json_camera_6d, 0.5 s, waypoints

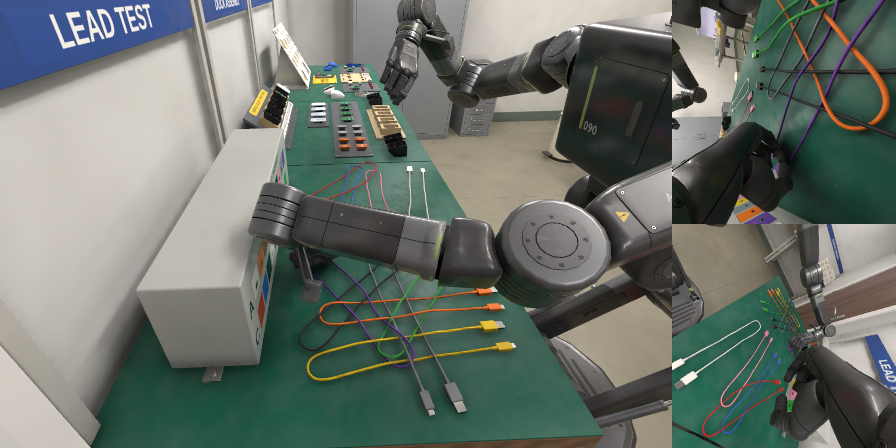R 133 -292 850, -39 77 51, 4 56 -83, 10, tips 18 29 106, 17 64 108, 6 44 74, -10 40 66, -21 39 60. L -52 74 658, -38 45 81, -85 16 -50, 0, tips 18 -41 106, 19 -54 106, 7 -45 63, -10 -42 56, -22 -41 51. Base. Camera 431, -2 -83 -56
{"right": {"position": [0.133, -0.292, 0.850], "rotation": [0.920, 0.303, 0.249, 0.038, 0.562, -0.826], "gripper": 0.010, "thumb": [0.018, 0.029, 0.106], "index": [0.017, 0.064, 0.108], "middle": [0.006, 0.044, 0.074], "ring": [-0.010, 0.040, 0.066], "little": [-0.021, 0.039, 0.060]}, "left": {"position": [-0.052, 0.074, 0.658], "rotation": [0.350, 0.879, -0.323, -0.854, 0.157, -0.496], "gripper": 0.000, "thumb": [0.018, -0.041, 0.106], "index": [0.019, -0.054, 0.106], "middle": [0.007, -0.045, 0.063], "ring": [-0.010, -0.042, 0.056], "little": [-0.022, -0.041, 0.051]}, "base": [0.000, 0.000, 0.000]}

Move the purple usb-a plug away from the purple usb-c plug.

{"right": {"position": [0.132, -0.292, 0.850], "rotation": [0.920, 0.302, 0.249, 0.038, 0.562, -0.826], "gripper": 0.010, "thumb": [0.018, 0.029, 0.106], "index": [0.018, 0.065, 0.108], "middle": [0.006, 0.043, 0.075], "ring": [-0.011, 0.040, 0.066], "little": [-0.022, 0.039, 0.060]}, "left": {"position": [-0.055, 0.055, 0.645], "rotation": [0.348, 0.879, -0.326, -0.852, 0.151, -0.502], "gripper": 0.000, "thumb": [0.018, -0.046, 0.104], "index": [0.020, -0.052, 0.106], "middle": [0.007, -0.045, 0.063], "ring": [-0.010, -0.043, 0.056], "little": [-0.022, -0.042, 0.050]}, "base": [0.000, 0.000, 0.000]}
